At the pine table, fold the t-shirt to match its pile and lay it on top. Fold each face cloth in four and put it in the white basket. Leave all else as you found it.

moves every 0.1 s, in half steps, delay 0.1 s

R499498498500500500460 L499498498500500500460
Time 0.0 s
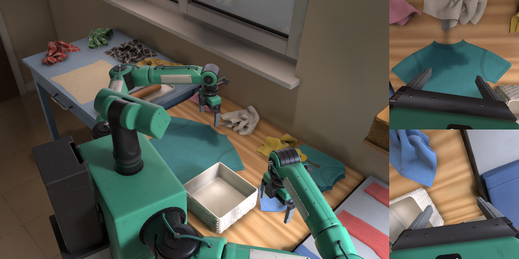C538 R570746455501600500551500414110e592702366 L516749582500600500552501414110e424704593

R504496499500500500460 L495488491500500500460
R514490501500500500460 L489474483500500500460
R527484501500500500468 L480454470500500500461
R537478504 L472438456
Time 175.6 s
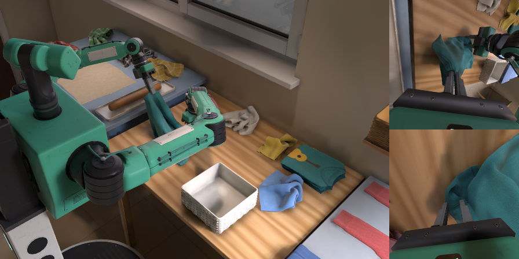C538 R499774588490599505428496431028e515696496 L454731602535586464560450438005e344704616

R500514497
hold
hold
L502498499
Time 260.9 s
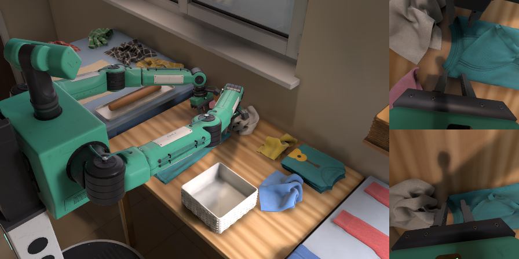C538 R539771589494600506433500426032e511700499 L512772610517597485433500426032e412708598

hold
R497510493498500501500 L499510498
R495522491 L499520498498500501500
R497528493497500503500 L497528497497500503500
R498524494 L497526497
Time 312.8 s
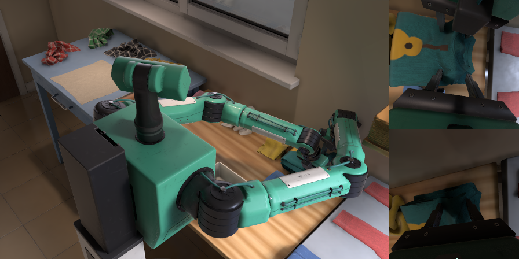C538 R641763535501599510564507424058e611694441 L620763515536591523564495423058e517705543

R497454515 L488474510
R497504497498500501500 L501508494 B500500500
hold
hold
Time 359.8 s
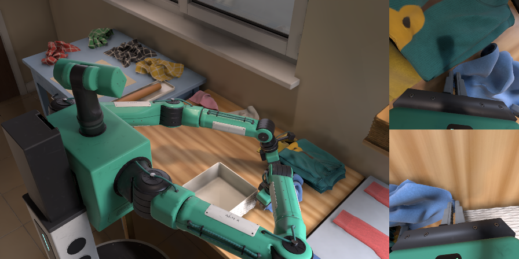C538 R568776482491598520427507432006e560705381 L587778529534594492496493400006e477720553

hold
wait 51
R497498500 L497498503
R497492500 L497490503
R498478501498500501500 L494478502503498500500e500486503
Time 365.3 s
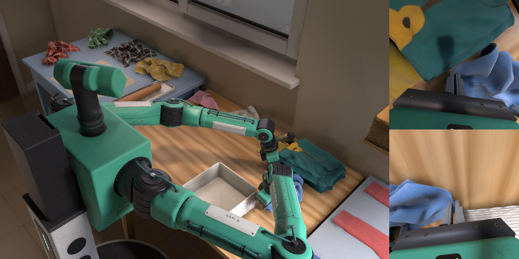C538 R568776482490598520427507432006e560705381 L587778529534594492496493400003e477720553

R500464503 L490464503e499478511
R499454506498500501500 L488454504e499474514
R499452506497498500500 L488448504500498500500
R502444509496494501500 L487442506503490503500
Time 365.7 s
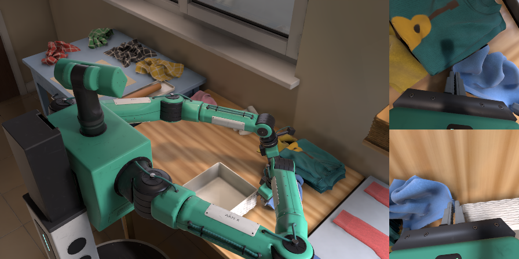C538 R568769483489598519427506431006e560703382 L586770529534594494496495400003e477716556

R502436512494490499500e513482523 L483436511504482505500
R501426514494488499500 L479426515504480505500
R503420516493488498500 L475420520504480505500
R502416519493488498500 L472416526502480506500
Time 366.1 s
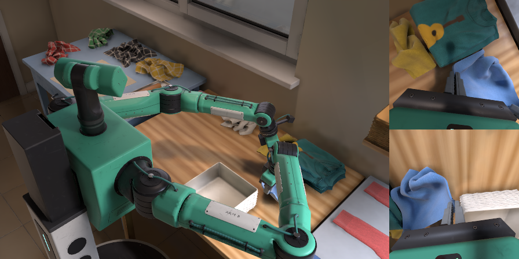C538 R569755486489598515432503426006e562700385 L583756532532595500508497400003e476709560

R502416522494488499500 L469416528502480506500
R500420523494486499500e516472541 L466420528502478506500
R498426523495486497500e514472540 L463426530502478506500e491452518
R493430523496486495500e513474541 L458430534497474505500
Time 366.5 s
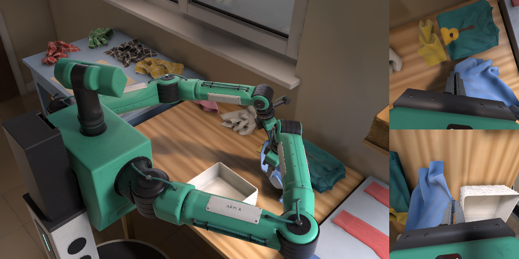C538 R570738490488599509440501420006e565695392 L577740538528596506524499403003e474700565

R489436527497486497500e512472540 L451434538490470503500
R482438538499486496500e512474547 L441438538487468503500
R475436546499484496500 L432438543487468503500
R468440549499484496500 L422440543485468504500
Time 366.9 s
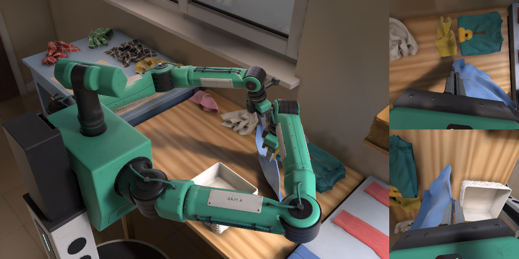C538 R567725497490599507448501414006e568689401 L566726546524597505544494410003e469692574

R463442553499484496500 L414442547485466504500
R460446556499484496500 L408444546485466504500
R457452558500484497500 L406452546485466504500e440492562
R454462558502484496500 L404462544485468504500e434498561
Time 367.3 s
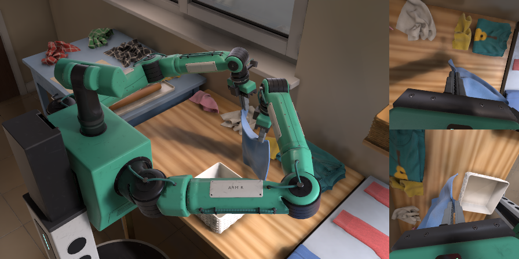C538 R560713508493600505459502409006e570683414 L549715555522598500564486425003e457690588

R450470556501484494500 L403472543485468504500e430506560
R448482553499486496500 L405484538487468506500e430508554
R446490551499486496500 L405492536489470509500e427490549
R438496545499486496500 L404496534493472511500e423480545
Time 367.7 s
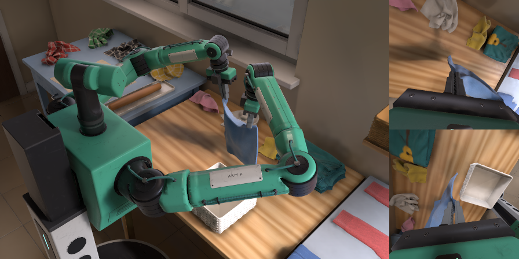C538 R550708520495600504469503405005e570678428 L530709564519598496580482443003e442690601

R429498542497488497500 L400498532496474511500e415466541
R418498538497488497500 L395500529498474510500e412474538
R411498536497488497500 L391500527498474510500e414486534
R410498532497488497500 L391502521497474513500e409474528
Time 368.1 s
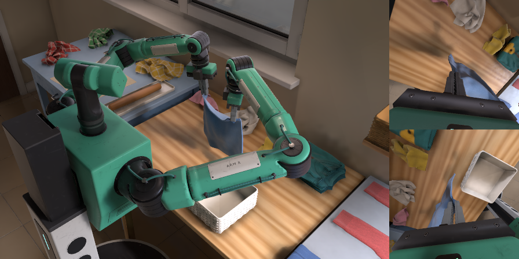C538 R535708529497600502478502402005e568675441 L509709571514599497591486460003e424684610

R411500526499488498500 L395500516497474513500e412476522
R417498518499486498500 L398498508497474513500e421486517
R424498511497486497500 L405500500497476513500
R431498504499488498500 L411502492499478511500
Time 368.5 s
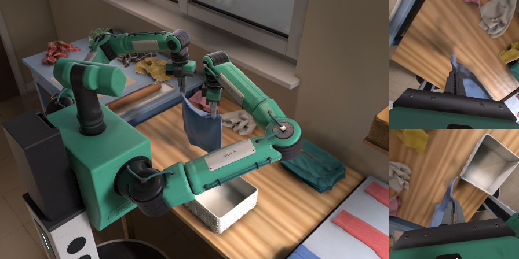C538 R517708534499600500487500401005e565671454 L487709574506600497597493478003e406680615

R436500500500490500500e484486534 L416502486501480507500
R440502492500490500500 L420504477504482505500
R443504487500490500500 L423504472505482506500
R455502485501492502500 L439504472502486506500
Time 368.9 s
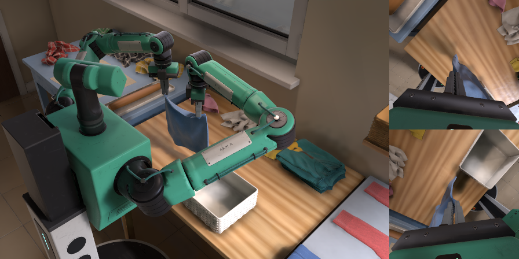C538 R504709534500600500495500400005e561667462 L470710571502600499600497492002e393680617

R469502487 L458502477501490504500
R485502491500498500500 L479502486
L492500493
hold
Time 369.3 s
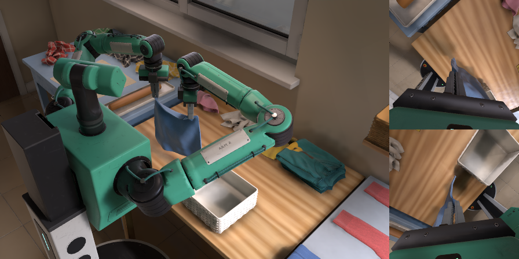C538 R498709533500600500498500400005e560667465 L462711567500600500600500498002e388679617

L500498497500498500500
hold
hold
hold
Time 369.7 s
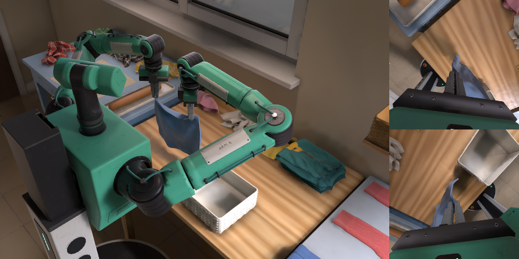C538 R499709533500600500498500400005e560667465 L462711567500600500600500499002e388679617

hold
R499498496 L499498496
L501498494
hold
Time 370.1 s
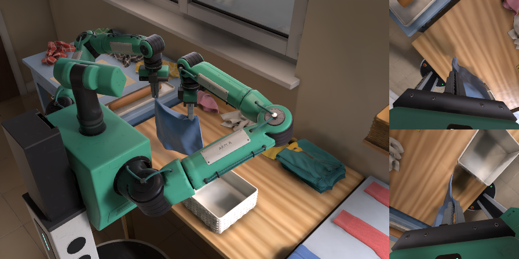C538 R498709532500600500498500400005e560667465 L462711567500600500600500499002e388679617

R500500497
hold
hold
R500498497
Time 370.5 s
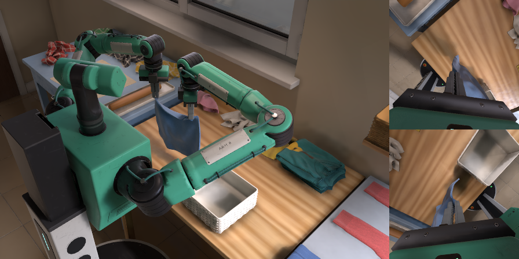C538 R499709532500600500498500400005e560667465 L463711567500600500600500499002e388679617

hold
hold
hold
hold
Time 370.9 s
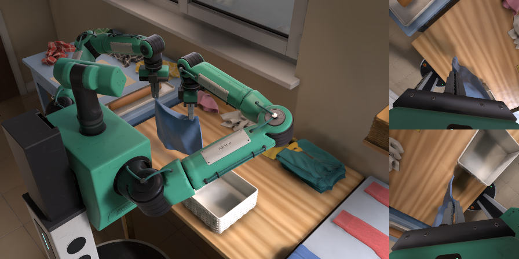C538 R499709532500600500498500400005e560667464 L463711567500600500600500499002e388679617

hold
hold
hold
hold
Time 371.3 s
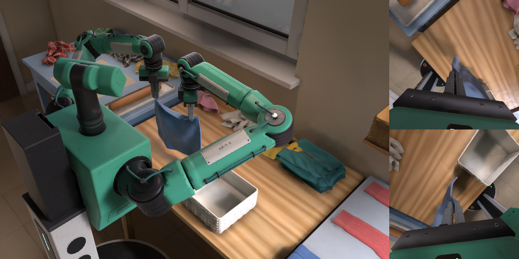C538 R499709532500600500498500400005e560667464 L463711567500600500600500499002e388679617

hold
hold
hold
hold
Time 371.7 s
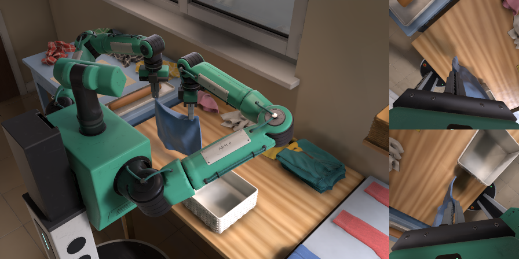C538 R499709532500600500498500400005e560667464 L463711567500600500600500499002e388679617

hold
hold
hold
hold
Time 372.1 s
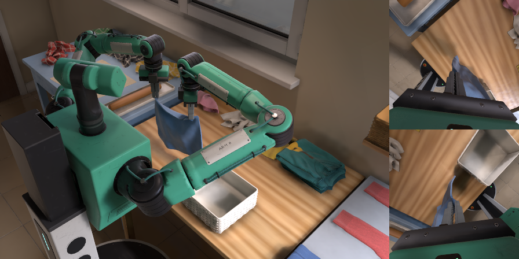C538 R499709532500600500498500400005e560667464 L463711567500600500600500499002e388679617

hold
hold
hold
hold
R504508502500498500500 L504508502500502500500
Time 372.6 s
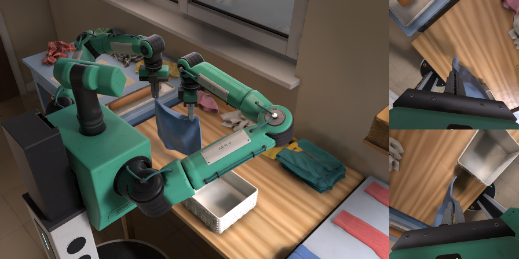C538 R499709532500600500498500400005e560667464 L463711567500600500600500499002e388679617

R508520507500496500500 L508520507
R516534513500494500500 L516534513500504500500
R521544519500494500500 L521542519500506500500
R525546521498496501500 L526546523
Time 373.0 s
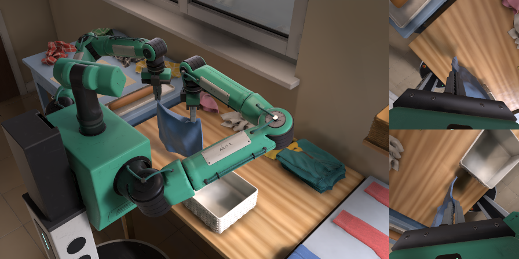C538 R501715535500600500501500400005e561670465 L465716569500600499600500496002e388681617

R526546523498496501500 L527544524498504501500
R530544527498496504500 L530544527498502504500
R532542530497498505500e503530510 L532544530497502505500e517520502
R535544533495500507500e502528512 L538542534494500505500
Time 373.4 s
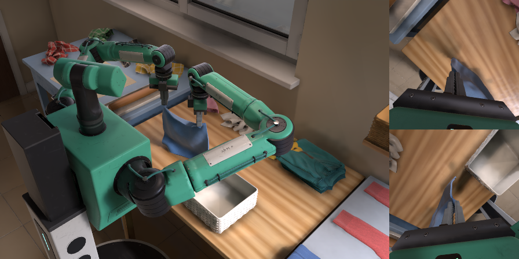C538 R507724540498600498504498400005e562677467 L471726575498600498600502493002e391687618

R536542535495500504500 L539540535494500505500
R537542537495500504500 L539540535495500504500
R539540535495500507500 L539540535497500505500
R540538537 L539536535497498505500
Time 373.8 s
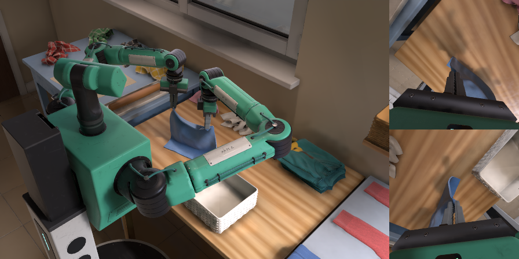C538 R515734548494600494504494400005e562683470 L479735583494600493600506493002e395692618

R540538537498500501500 L540536537
R539538538498500501500 L542536538498500501500
R540536540498500501500 L542536538
R542534538498500501500 L542534538498500501500
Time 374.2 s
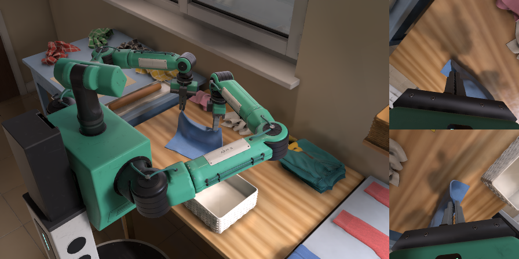C538 R524742557491599491504492400005e561689474 L488744591491599491599509493002e402696618

R540532537 L540530537e533512494
R539528535 L539526535e535506492
R538524534 L539524535
R535520533503500497500 L536520535503500497500
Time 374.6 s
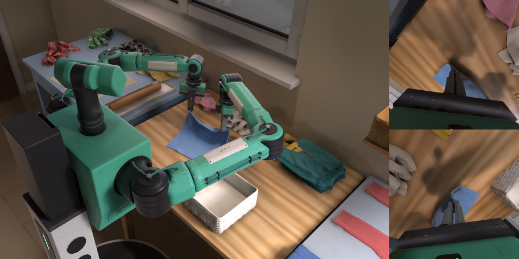C538 R533749565490599490504491401005e559693479 L496750600490599490599509493002e408699616

R534518532505500496500 L534518532505500496500
R527514527 L527512524
R519508518503500497500 L518508516503500497500
R509502508 L509502508
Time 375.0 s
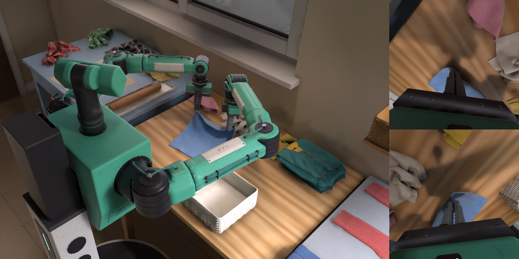C538 R539753571492599492504492400005e557696483 L503754606492599492599508493002e414700615

hold
hold
hold
hold
R492496491505500496500 L492496491503500497500
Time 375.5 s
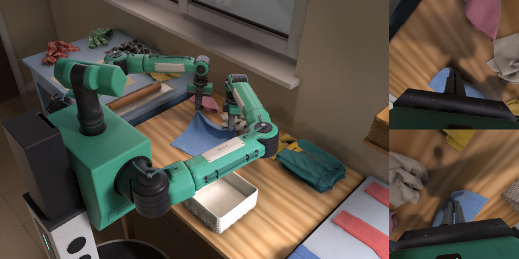C538 R540753572492599493504493400005e556696484 L504754607492599493599507493002e415701615

R483494483507500492500 L483494483507500492500
R472492471511500488500 L473492473511500488500
R467490465514500486500 L464490465513500487500
R463490461516500485495 L463490461514500486500e452494511
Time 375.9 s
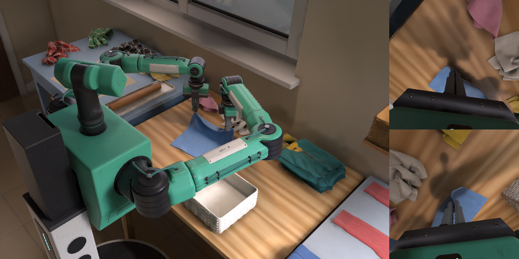C538 R536752568499600499504499400005e559694480 L500754603499600499600501493002e410700616

R464490462514500486500 L463490463514500486500e455488508
R470490470512500490500e510484477 L470492470513500487500e464494509
R478494479509500492500 L478494479508500491500
R489494486 L489496486503500495500
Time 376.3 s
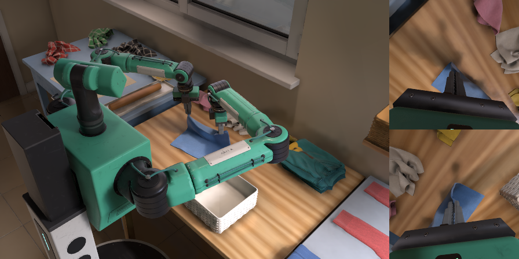C538 R529750562508599509504508400004e562691473 L493752596509599509599492492002e400699618

L495498494
R499498498
hold
hold
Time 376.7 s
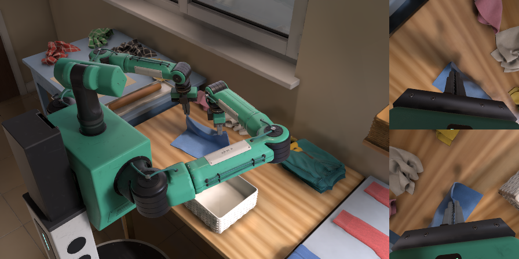C538 R528750561509599509504509400004e563690472 L492752596510599509599491492002e398699618

R500498497502500499500
hold
R503500495499498498500 L499500496500498497500
R508504491497494497500 L496504488501496494500
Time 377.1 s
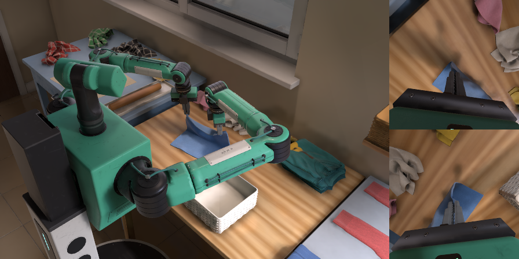C538 R528750561510599510504509401004e563690472 L492752596510599509599491493002e398699618

R513508484495488494500 L494510479502494490500
R520514476492482491500 L490514472501494486500
R520518476490480490500 L486520467500494484500
R518522481491482489500 L484522467500494484500
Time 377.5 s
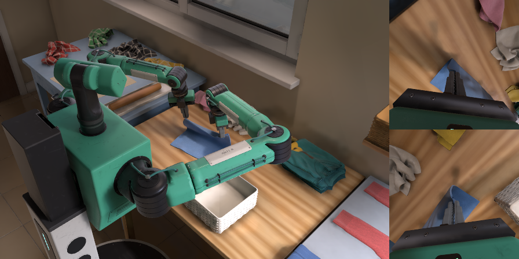C538 R532753557514599506515504401004e563690471 L491754591518598510598483496002e395701619

R508526481494488489500 L480526470503496485500
R496530473497496490500 L478530469506498488500
R485532466500500490500 L475532469505500491500
R477532462501500492500 L475532469507500492500
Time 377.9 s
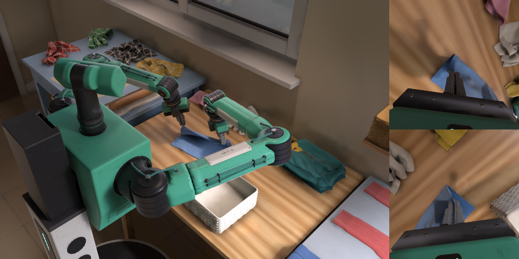C538 R532759553520598504521500402004e563691470 L487760584528595513596472498003e389705619

R477532462499500493500 L477532472507500492500e483516501
R481530467499502493500 L480532475505502493500e489514499
R484528471499502493500 L481530480505502493500
R487528474499502493500 L481528480505502493500
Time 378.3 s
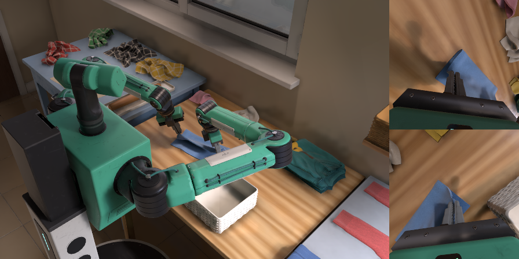C538 R527765547524597505521499402004e564693469 L483767579534593516594466496003e386709619

R487526477501502494500 L482526481503500495500
R488524479501500494500 L485524484505500496500
R492520481 L487520484503500497500
R493518482 L489518486
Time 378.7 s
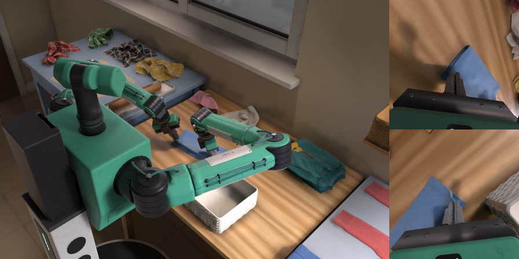C538 R524771543528596505521499402004e564695469 L480772575538591518593462495003e384713618

R495516484 L488516489
R496512488 L491510492
R498506491500502497500 L493506495
hold
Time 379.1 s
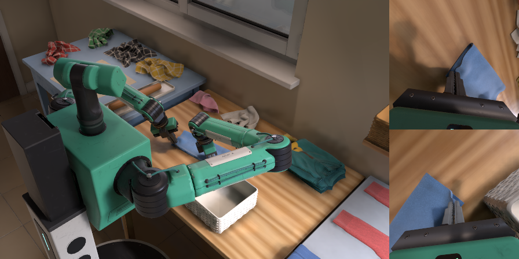C538 R523774541528596505521499402004e564697469 L479775573538591517592462495003e384715618

R502500496
hold
hold
R502500496499500498522 L498498501501502502524
hold
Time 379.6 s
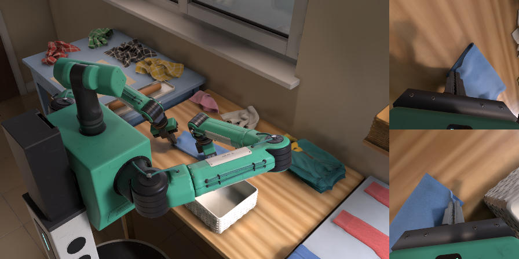C538 R522774541528596506521500402004e564697469 L479775572538591517592462495003e384716618

hold
hold
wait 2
R497488497500500500515 L496492495
R496478495 L492484493
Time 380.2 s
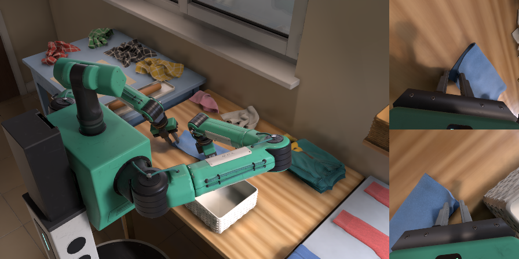C538 R523774540529596505520499402026e564697469 L478775573538591517593463494027e384715618

R495468494 L488472494
R495464494 L486464496
R496464495498498501500 L484458500501502502500e485474504
R499466498498492504500 L485456507500508503500e477466503
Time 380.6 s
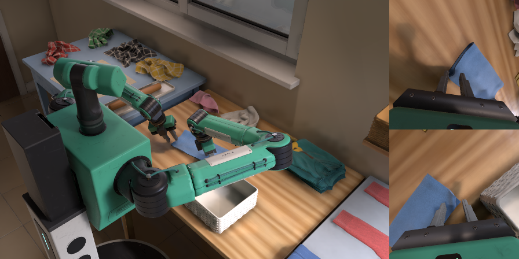C538 R522769540529596505521499402041e564694469 L476770572538591518592462494027e382713618

R503468503495484507500 L484450515497518505500
R505468506493476511500 L480444526493526511500
R506470511492474512500 L472440538494530512500
R509472514492474512500 L469438548493530511500
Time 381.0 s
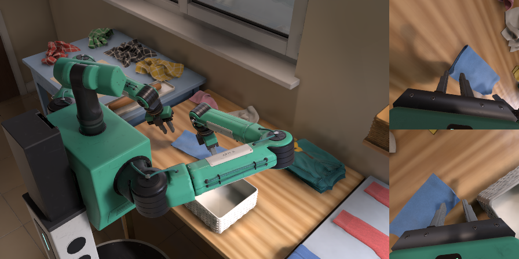C538 R522762540524597505531497405041e565691466 L473760576536593511593466484027e375706618

R508476516492474512500 L468438552493530511500
R511480517492472512500 L469442556494530512500
R511486517492472512500 L472450554494530512500
R511492514493474511500 L474458554495530509500
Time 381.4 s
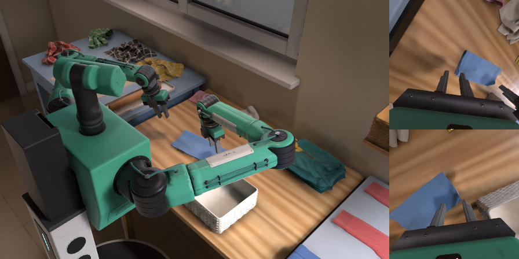C538 R524757544514599502550495413041e565690465 L466748587529596500590473465027e362700616

R510498512495476509500 L479464553498528504500
R512502511498476507500 L482470554500526500500
R510508510501474507500 L487474557502526499500e481492495
R512514511501474507500 L491476562502526499500
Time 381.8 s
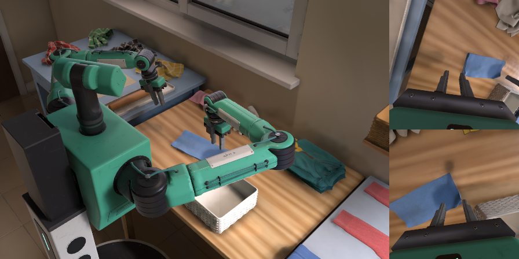C538 R526756547507600500565495424041e565691466 L462741599525597492582475448027e356698615

R512520511498476507500 L495478563502526499500
R510524510498476507500 L496484562502524499500
R509522508499480506500 L497488554503520497500
R508516504501486504500 L500492538502514499500
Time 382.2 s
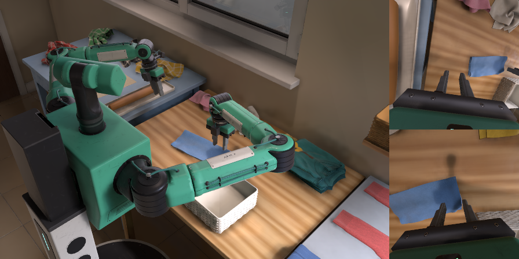C538 R529761550502600500578498438041e566695466 L460737613524596488571474434027e355697614

R503508500 L501494520502508499500
R502502499
hold
hold
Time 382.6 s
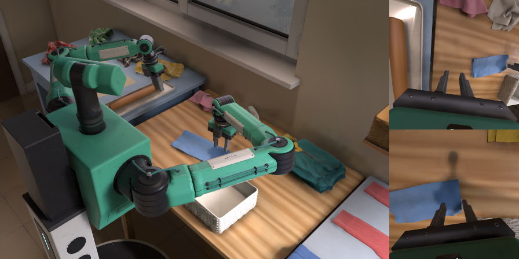C538 R530763551500600500582500443041e566697466 L460736618524596487565474429027e355697615

R503514495503500503489
R507532492505502506500
R510540490506504508500
R509536492506504508500
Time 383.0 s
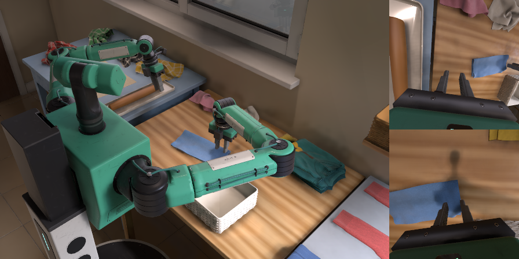C538 R531766550498600501582502442030e566699464 L460736618524596487565474429027e355697615

R503522495
R502508496
hold
hold
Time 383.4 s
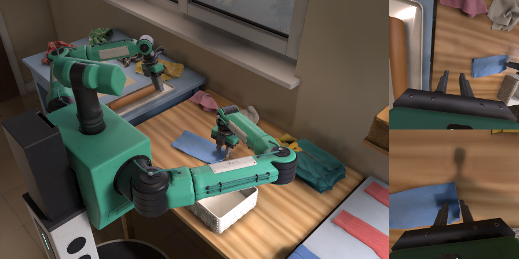C538 R532772549495600504580507441030e567703461 L460736618524596487566474429027e355697614

R499508498
R499520498
R500526497
R500522497
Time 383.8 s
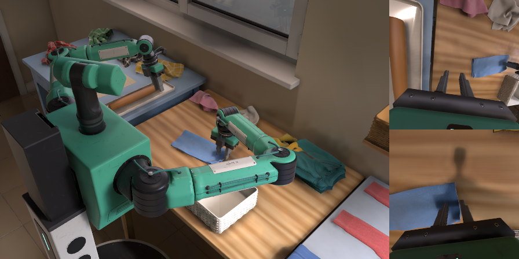C538 R532774550495600504580507441030e567704462 L460736618524596487566474429027e355697615

R500512497500500500497
R500508497
hold
hold
